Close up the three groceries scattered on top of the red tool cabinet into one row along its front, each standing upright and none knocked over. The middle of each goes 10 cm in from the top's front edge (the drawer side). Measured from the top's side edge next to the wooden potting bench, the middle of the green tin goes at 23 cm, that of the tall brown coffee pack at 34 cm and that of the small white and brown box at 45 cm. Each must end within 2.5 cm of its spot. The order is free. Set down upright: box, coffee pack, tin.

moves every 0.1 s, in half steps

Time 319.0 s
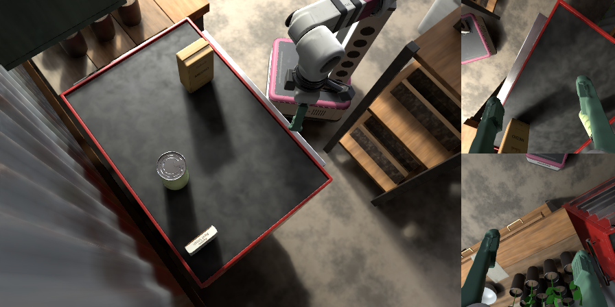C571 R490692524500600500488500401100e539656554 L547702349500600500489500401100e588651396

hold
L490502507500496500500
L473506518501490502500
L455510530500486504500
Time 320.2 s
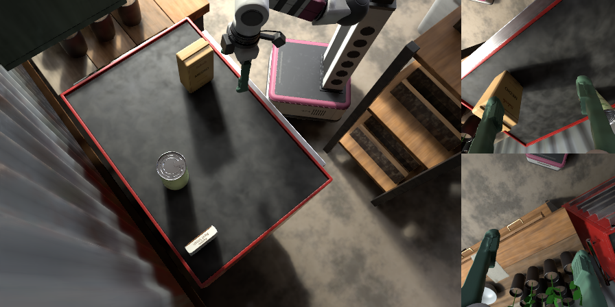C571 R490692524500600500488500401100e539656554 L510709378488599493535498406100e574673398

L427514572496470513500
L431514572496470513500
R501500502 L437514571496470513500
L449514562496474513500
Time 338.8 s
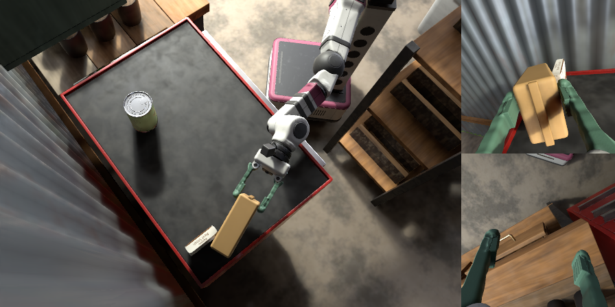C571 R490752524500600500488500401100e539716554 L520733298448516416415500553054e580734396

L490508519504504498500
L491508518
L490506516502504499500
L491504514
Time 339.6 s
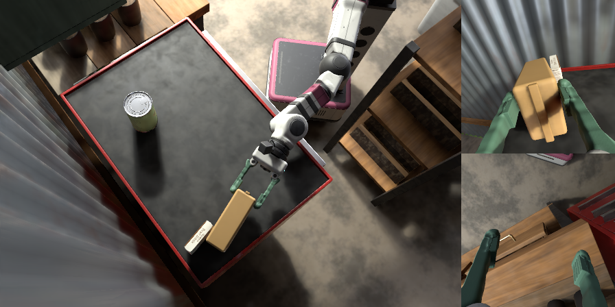C571 R490752524500600500488500401100e539716554 L519736300445518418417500556054e584735395

L494522489
L493522490
L494518492
L495512496
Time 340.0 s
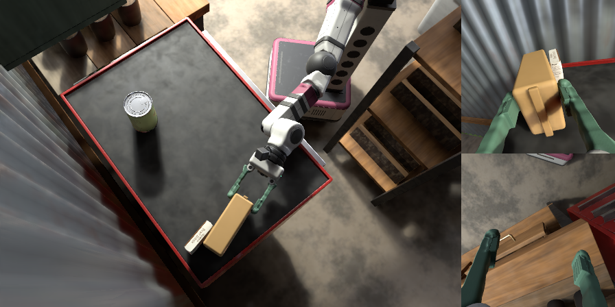C571 R490752524500600500488500401100e539716554 L517740298445518418417500556054e576737398

L496504497
L497500499500500500500
hold
L500498500
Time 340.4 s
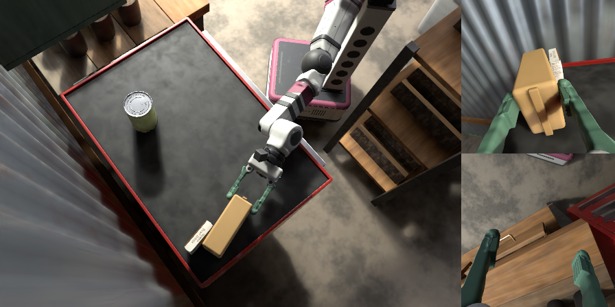C571 R490752524500600500489500401100e539716554 L517741298446518418417500555053e572737399

hold
hold
hold
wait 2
L501500502
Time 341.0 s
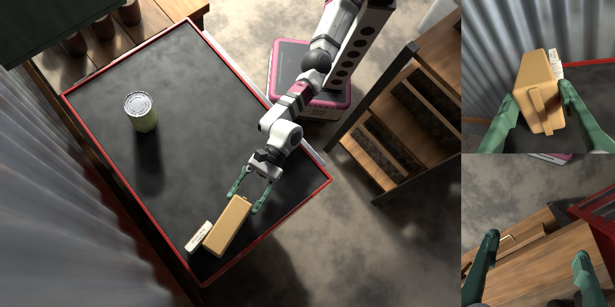C571 R490752524500600500488500401100e539716554 L517741298446518418417500555053e572736399

hold
hold
hold
L492498506500504500500
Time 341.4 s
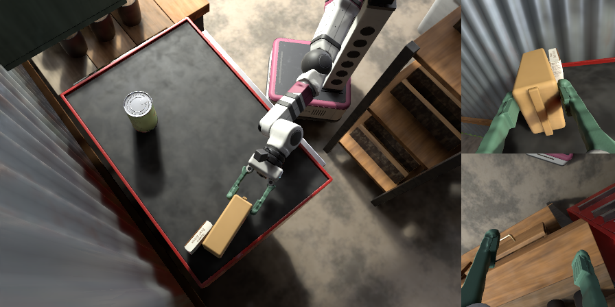C571 R490752524500600500488500401100e539716554 L517741298445518418417500556053e572737399

L485498510500510500500
L480496517502516499500
L476496524502518499500
L474498529500520500500
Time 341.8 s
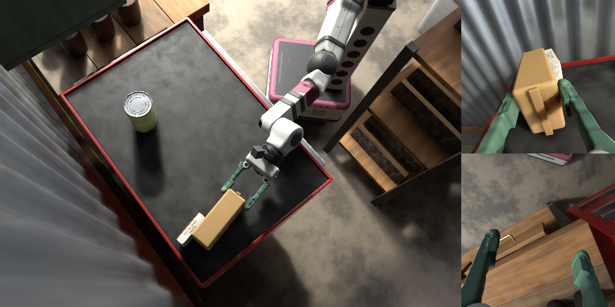C571 R490752524500600500489500401100e539716554 L512741302436519425424500565053e576736398

L475498533500520500500
L475498535500520500500
L475498535500520500500
L478496536500518500500
